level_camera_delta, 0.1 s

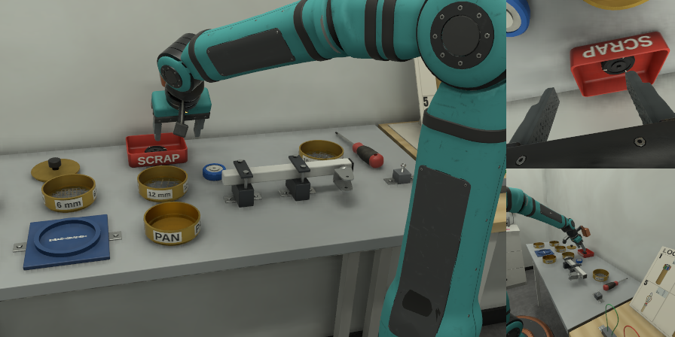R -149 491 1110, -17 84 52, -95 0 -30, 74. Camera 576, 1 46 89, 100 -2 0

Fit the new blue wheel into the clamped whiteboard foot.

R555490461498494499500
